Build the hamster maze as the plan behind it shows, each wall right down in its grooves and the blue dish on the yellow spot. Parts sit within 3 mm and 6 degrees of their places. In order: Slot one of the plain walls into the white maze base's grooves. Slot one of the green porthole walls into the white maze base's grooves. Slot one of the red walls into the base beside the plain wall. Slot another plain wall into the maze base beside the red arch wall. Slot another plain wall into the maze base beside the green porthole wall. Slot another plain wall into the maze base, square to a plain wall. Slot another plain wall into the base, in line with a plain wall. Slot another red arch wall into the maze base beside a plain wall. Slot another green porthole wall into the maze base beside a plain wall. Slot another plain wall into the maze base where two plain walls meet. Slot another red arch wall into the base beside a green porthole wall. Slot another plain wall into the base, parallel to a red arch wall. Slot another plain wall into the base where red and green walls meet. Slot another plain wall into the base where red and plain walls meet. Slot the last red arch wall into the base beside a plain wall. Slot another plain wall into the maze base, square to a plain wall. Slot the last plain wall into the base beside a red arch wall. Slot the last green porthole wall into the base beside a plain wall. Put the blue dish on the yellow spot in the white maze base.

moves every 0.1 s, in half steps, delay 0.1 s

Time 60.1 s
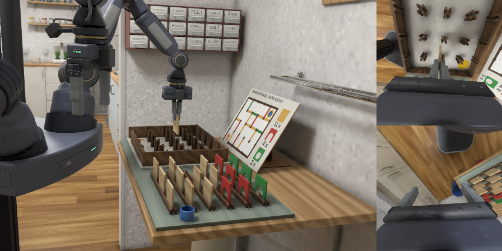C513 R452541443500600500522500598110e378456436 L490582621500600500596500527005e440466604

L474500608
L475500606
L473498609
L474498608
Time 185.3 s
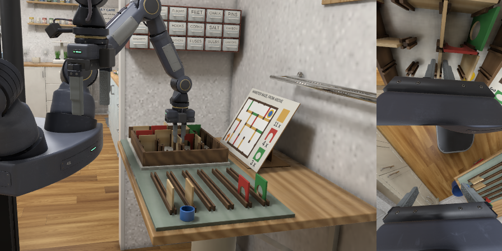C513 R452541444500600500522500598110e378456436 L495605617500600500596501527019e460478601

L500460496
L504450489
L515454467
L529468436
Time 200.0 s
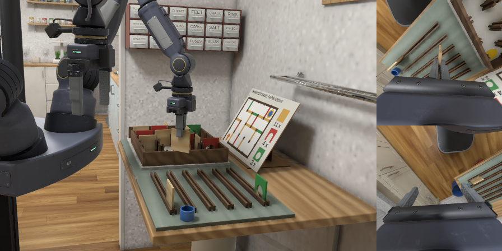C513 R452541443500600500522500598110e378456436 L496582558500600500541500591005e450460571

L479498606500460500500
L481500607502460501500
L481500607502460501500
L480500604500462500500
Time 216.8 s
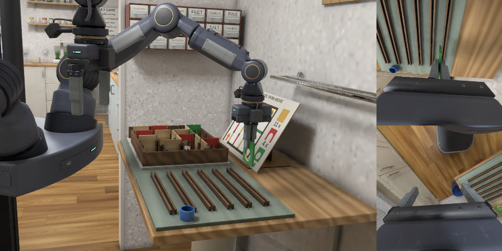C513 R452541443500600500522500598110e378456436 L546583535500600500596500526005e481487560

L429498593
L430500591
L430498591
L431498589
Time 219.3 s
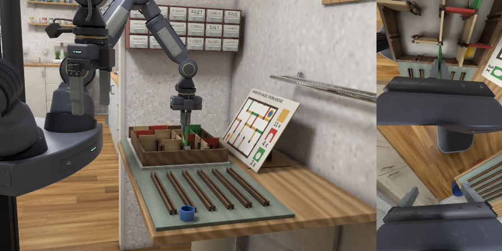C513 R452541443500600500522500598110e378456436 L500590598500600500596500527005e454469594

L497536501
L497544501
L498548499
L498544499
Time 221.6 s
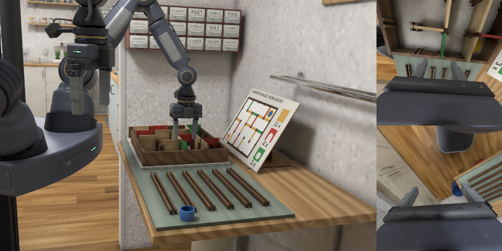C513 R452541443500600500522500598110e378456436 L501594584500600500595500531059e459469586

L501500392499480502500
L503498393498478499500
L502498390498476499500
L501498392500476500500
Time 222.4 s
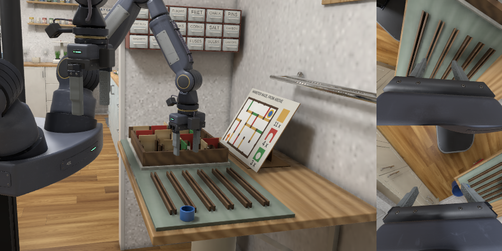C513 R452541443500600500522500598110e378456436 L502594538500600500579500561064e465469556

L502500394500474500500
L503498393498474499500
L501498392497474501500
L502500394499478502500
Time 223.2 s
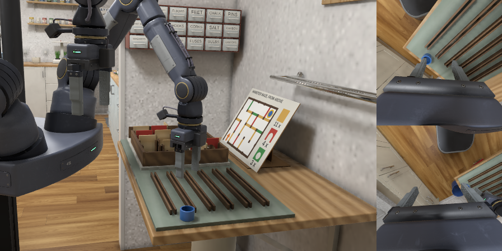C513 R451541443500600500522500598110e378456436 L503596493500600500554500584064e464480525

L500556449500492500500
L501554475498496499500
L500542493
L499524502
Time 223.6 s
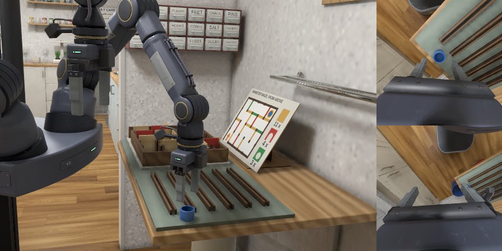C513 R452541443500600500522500598110e378456436 L503607483500600500549500587064e466489517

L499514502
L499506502
hold
hold
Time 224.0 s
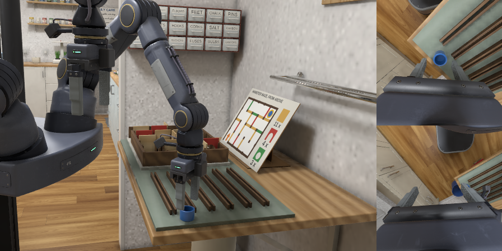C513 R452541443500600500522500598110e378456436 L503610483500600500549500587064e467491517

hold
L499502502
L501512503
L500520504
L500522504
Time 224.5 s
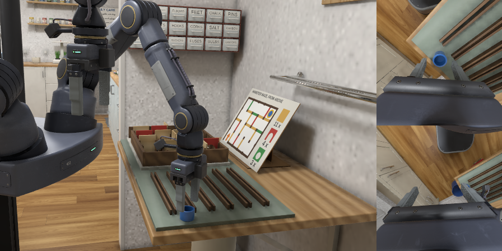C513 R452541443500600500522500598110e378456436 L504613483500600500550500587064e468492516

L499520502
L499516502
L499508502500500500470
L499502502
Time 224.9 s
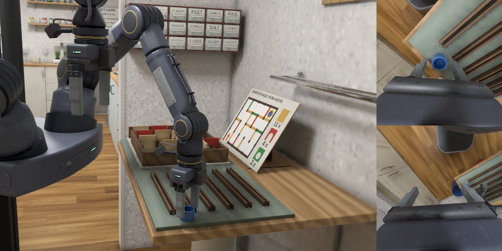C513 R452541443500600500522500598110e378456436 L504616483500600500550500587064e469495515

hold
hold
hold
hold
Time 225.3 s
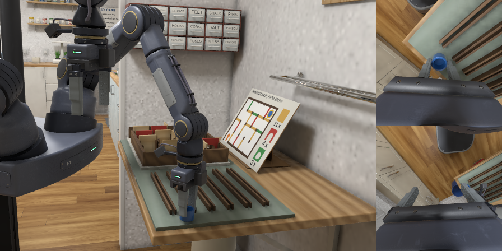C513 R452541443500600500522500598110e378456436 L504616483500600500550500587038e469495515

L499490502
L499474502
L499448506
L499418513
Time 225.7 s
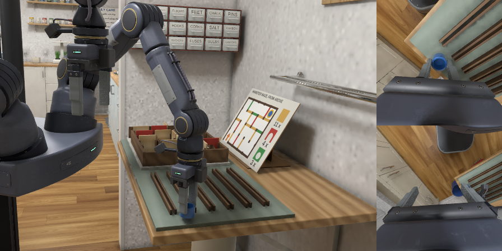C513 R452541443500600500522500598110e378456436 L504609484500600500550500587038e467491517

L504400528
L509404552
L514426575
L517456594
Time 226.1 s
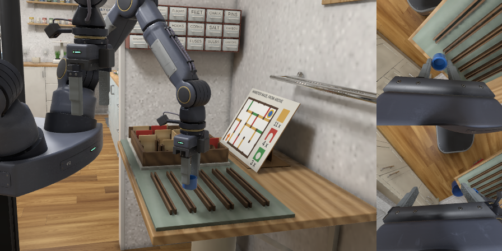C513 R451541443500600500522500598110e378456436 L506592493500600500550500587038e463477528

L518482603
L522494613
L521498614
L521500617
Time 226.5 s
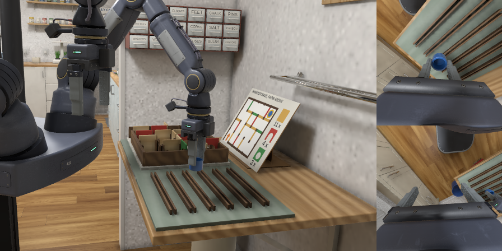C513 R452541443500600500522500598110e378456436 L510590516500600500550500587038e465473542

L521500617
L521498614
L522498613
L522498613
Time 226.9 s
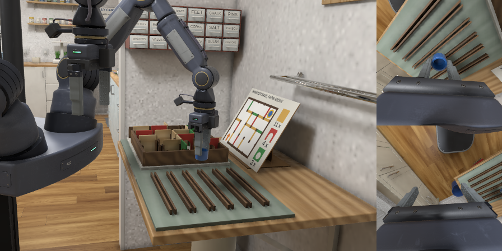C513 R452541443500600500522500598110e378456436 L515590540500600500550500587038e468472557

L521500614
L521500614
L520498612
L519498613
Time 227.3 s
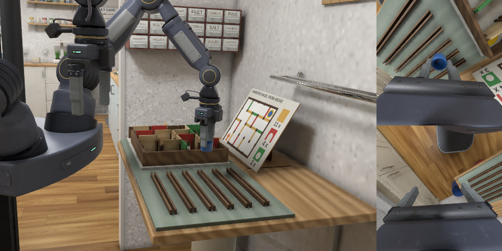C513 R452541443500600500522500598110e378456436 L520590564500600500550501587038e469473571

L521498614
L521498614
L522498613
L521500614
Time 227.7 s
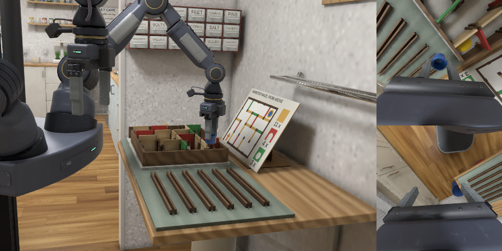C513 R452541443500600500522500598110e378456436 L525590588500600500550500587038e470477582

L518502603
L514504583
L510506554
L503512523
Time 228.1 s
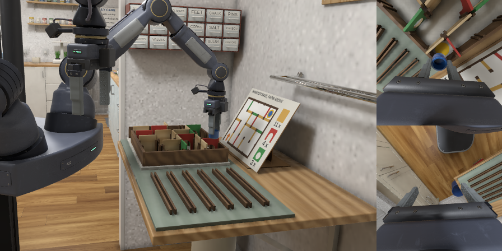C513 R452541444500600500522500598110e378456436 L529592606500600500550501587038e471482590

L500512504
L498508499
hold
hold
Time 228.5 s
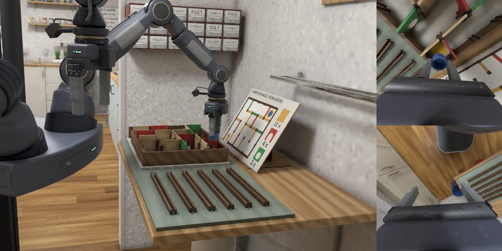C513 R452541443500600500522500598110e378456436 L529594607500600500550500587038e472483591

hold
L498502499
L499510497
L499520497
L498530499
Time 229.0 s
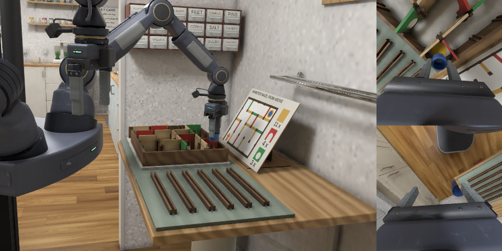C513 R452541443500600500522500598110e378456436 L529596606500600500550500587038e474485591

L498540499
L498548499
L498550499
L498548499
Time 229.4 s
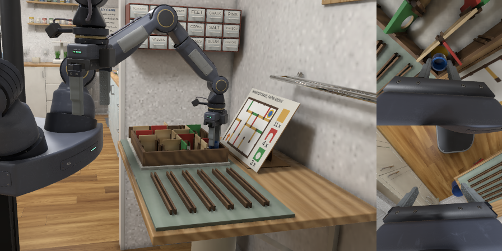C513 R452541443500600500522500598110e378456436 L529607606500600500550500587038e477490592

L497538501
L497526501
L498516499
L498508499
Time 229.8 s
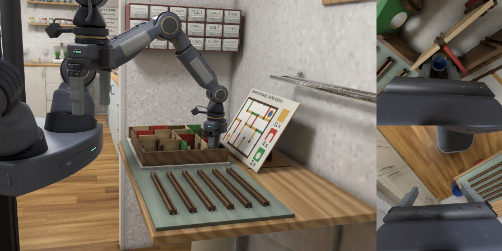C513 R452541444500600500522500598110e378456436 L529613606500600500550500587038e480495592

L498504499500500500510
L498500499500500500507
hold
hold
hold
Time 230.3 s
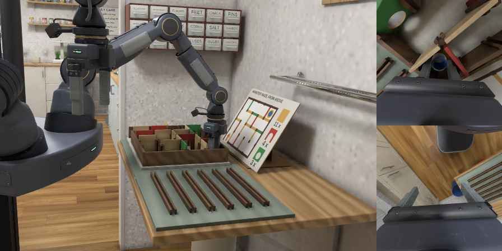C513 R452541443500600500522500598110e378456436 L529613606500600500550500587044e480495592

hold
hold
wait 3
L498494499
L498486499
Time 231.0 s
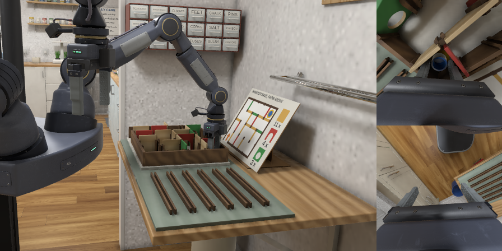C513 R452541444500600500522500598110e378456436 L529613606500600500550500587045e480495592

L498470499
L498450499
L497428501
L497412501
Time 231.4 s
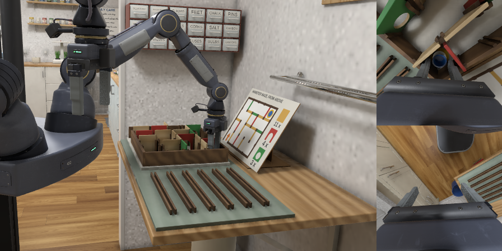C513 R452541444500600500522500598110e378456436 L529606606500600500550500587045e476489592

L494404499500498500535
L484402495
L470410492500500500500
L456426488
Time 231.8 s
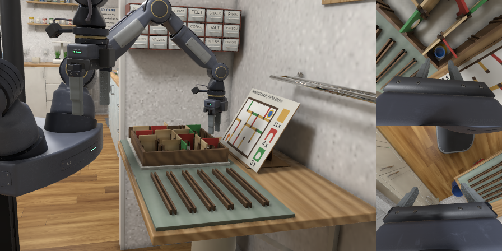C513 R452541443500600500522500598110e378456436 L527586606500600500549500587045e466476590

L454446487
L462466489
L475484495
L488494497
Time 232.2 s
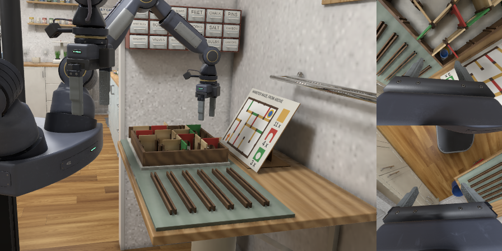C513 R452541443500600500522500598110e378456436 L519576603500600500549500587080e458469589

hold
hold
hold
hold
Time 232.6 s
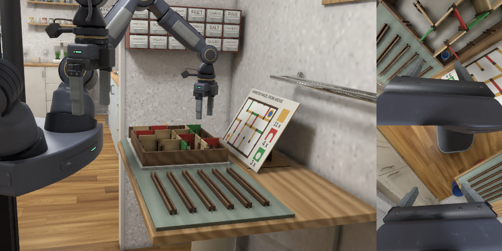C513 R452541443500600500522500598110e378456436 L518576603500600500549500587080e458469589

hold
hold
hold
hold
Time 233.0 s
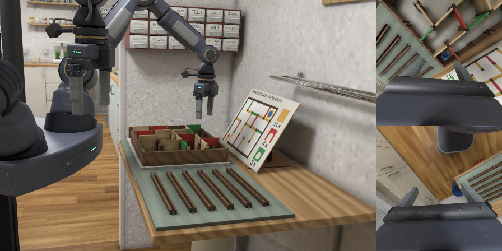C513 R452541443500600500522500598110e378456436 L518576603500600500549500587080e458469589

hold
hold
hold
hold
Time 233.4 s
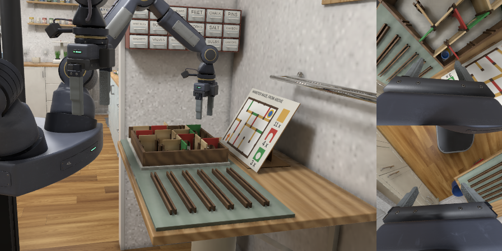C513 R452541443500600500522500598110e378456436 L518576603500600500549500587080e458469589

done
